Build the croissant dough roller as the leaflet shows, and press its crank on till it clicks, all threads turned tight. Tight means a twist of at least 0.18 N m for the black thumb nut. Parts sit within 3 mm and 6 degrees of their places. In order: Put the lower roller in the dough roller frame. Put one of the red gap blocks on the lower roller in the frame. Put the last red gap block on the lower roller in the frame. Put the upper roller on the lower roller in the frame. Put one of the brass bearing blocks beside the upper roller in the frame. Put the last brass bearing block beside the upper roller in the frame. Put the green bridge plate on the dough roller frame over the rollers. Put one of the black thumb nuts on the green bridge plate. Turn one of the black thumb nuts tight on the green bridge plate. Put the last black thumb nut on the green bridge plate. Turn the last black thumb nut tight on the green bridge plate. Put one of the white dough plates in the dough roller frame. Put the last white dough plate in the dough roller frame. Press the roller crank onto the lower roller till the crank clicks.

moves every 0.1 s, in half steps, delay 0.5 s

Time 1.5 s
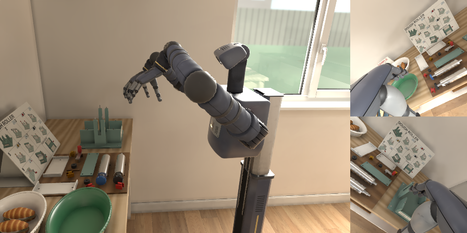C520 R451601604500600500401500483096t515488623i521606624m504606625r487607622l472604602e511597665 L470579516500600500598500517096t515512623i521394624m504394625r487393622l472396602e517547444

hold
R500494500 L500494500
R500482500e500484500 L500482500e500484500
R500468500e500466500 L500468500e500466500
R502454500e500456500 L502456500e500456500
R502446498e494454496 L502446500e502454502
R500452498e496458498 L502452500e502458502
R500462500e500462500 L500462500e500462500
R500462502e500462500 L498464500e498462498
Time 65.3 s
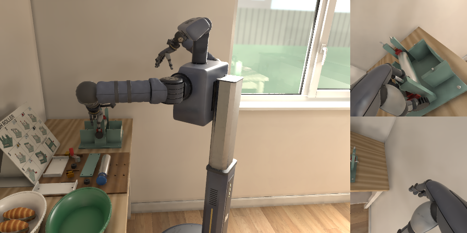C520 R484578699500600500414500551096t515488623i521606624m504606625r487607622l472604602e569574707 L397652609498600504511504401031t516476624i521430626m504430625r487432622l473432610e415574512

L506412493500494500500l500489500e509452479
Re500498502 L505404485500490500500r500493500
L508408475498484500500
L513436462498476498500
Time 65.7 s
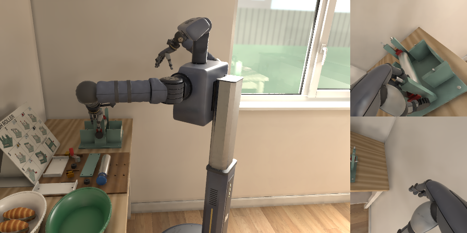C520 R484578699500600500414500551096t515488623i521606624m504606625r487607622l472604602e569574707 L397648609498600504511504401033t515477624i521429625m504429625r487428622l473426610e415572511

L517472451500468498500
L516504446500464498500
L516522446500462498500
L518532445498462500500
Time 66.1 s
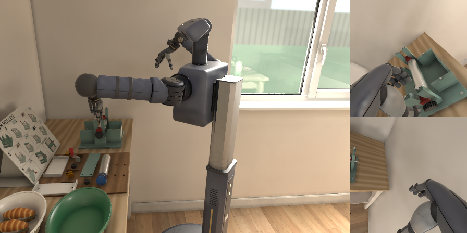C520 R484578699500600500414500551096t515488623i521606624m504606625r487607622l472604602e569574707 L398629607498600504517504402056t515489624i521418625m504417625r488417621l473415610e418561504

L518536447498464500500
L518536447498464498500
L518536445500464498500
L516536444500462500500
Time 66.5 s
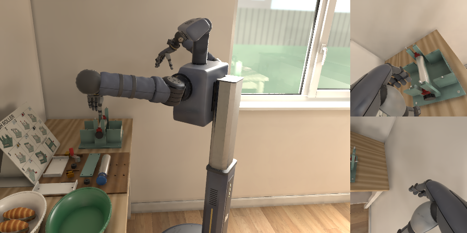C520 R484578699500600500414500551096t515488623i521606624m504606625r487607622l472604602e569574707 L401625596498600503540504409056t515489624i521418625m504417625r488417621l473414610e422560493

L516538444498462500500
L518536447498464498500
L518536447498464498500
L518536447498464498500
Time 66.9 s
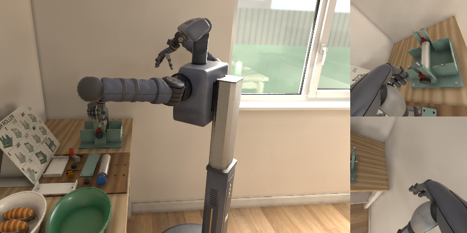C520 R484578699500600500414500551096t515488623i521606624m504606625r487607622l472604602e569574707 L405632584498600502564503423056t515489624i521418625m504417625r488417621l473414610e426566485

L518536445500464500500e515512481
L516538444500462500500
L516538444498462498500
L518538447498464498500
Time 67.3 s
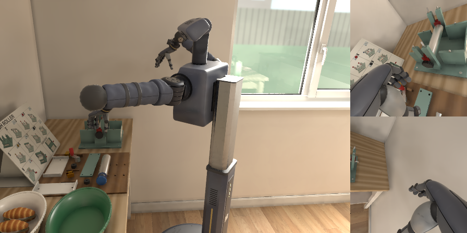C520 R484578699500600500414500551096t515488623i521606624m504606625r487607622l472604602e569574707 L409640572498600501583502444056t515489624i521418625m504417625r488417621l473414610e430571479

L516536446498464500500
L518536447498464500500
L518536447498464498500
L514530454500470498500
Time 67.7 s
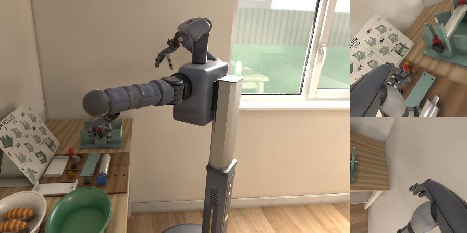C520 R484578699500600500414500551096t515488623i521606624m504606625r487607622l472604602e570574707 L413648560499600501595502470056t515489624i521418625m504417625r488417621l473414610e433574475

L509524467500478500500
L506514483498488500500
hold
hold
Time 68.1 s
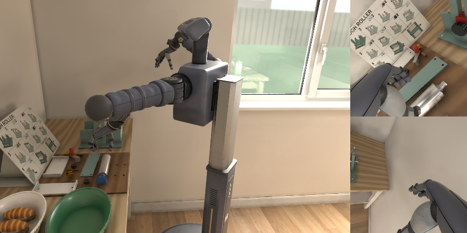C520 R484578699500600500414500551096t515488623i521606624m504606625r487607622l472604602e570574707 L417656548499600500600501497056t515489624i521418625m504417625r488417621l473414610e435577472

hold
L500520502
L500542502
L500552502502502500500
